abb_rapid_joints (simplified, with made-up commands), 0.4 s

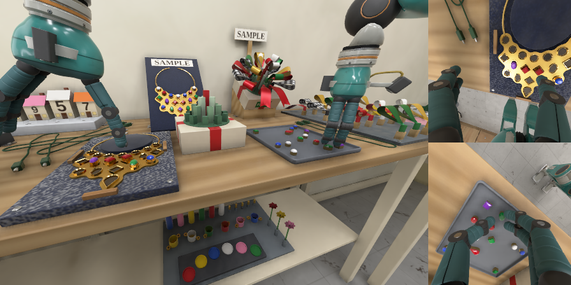R joints 74 93 -61 110 94 -79 -96, 438 -384 885, 0 0 -100, -68 73 0, 14, tips 0 -17 146, 12 15 147, -12 15 147. L joints 118 51 -93 101 -81 89 -15, 474 133 933, 0 26 -97, 2 -97 -26, 126, tips 0 75 146, 12 -74 147, -12 -74 147. Torso joints 436. Base. Head -16 23. Camera 193 -26 1010, 89 -26 -38, -28 -96 0
T_ROB_R: MoveAbsJ [74.1,93.0,-60.9,110.4,94.2,-78.7,-96.1], v10, fine, tool0;
T_ROB_R: g_MoveTo 14.4;
T_ROB_R: Set_thumb [0.0,-16.5,145.8];
T_ROB_R: Set_index [11.5,15.3,146.6];
T_ROB_R: Set_middle [-11.5,14.6,146.5];
T_ROB_L: MoveAbsJ [117.5,50.5,-92.8,101.2,-81.4,89.4,-15.5], v10, fine, tool0;
T_ROB_L: g_MoveTo 126.1;
T_ROB_L: Set_thumb [0.0,74.7,145.9];
T_ROB_L: Set_index [11.5,-74.1,146.5];
T_ROB_L: Set_middle [-11.5,-74.1,146.5];
Set_torso [436.3];
Set_base [0.0,0.0,0.0];
Set_head [-16.1,22.5];

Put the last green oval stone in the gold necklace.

T_ROB_R: MoveAbsJ [72.8,92.3,-61.4,110.2,93.0,-77.2,-96.7], v40, fine, tool0;
T_ROB_R: g_MoveTo 22.3;
T_ROB_R: Set_thumb [0.0,-20.5,145.8];
T_ROB_R: Set_index [11.5,19.2,146.6];
T_ROB_R: Set_middle [-11.5,18.5,146.5];
T_ROB_L: Set_thumb [0.0,74.0,146.2];
Set_base [-0.1,0.1,0.0];
